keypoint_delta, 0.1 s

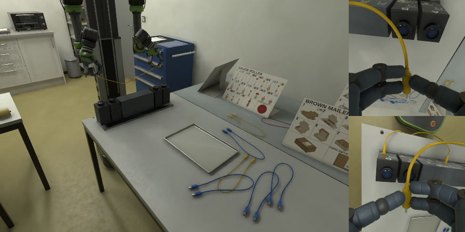R -464 442 1194, 20 97 11, 54 -21 81, 4, tips 0 -11 128, 12 11 131, -12 10 131. L -111 456 1432, 23 91 -35, 78 4 62, 4, tips 0 11 128, 12 -10 131, -12 -11 130. Base. Camera 1479, 1 51 86, 100 -3 0

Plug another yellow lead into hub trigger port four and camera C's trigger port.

R497498504503500502499502495t500503499i500497498m500498499 L497498504498500496505500501t500496498i500503498m500504498
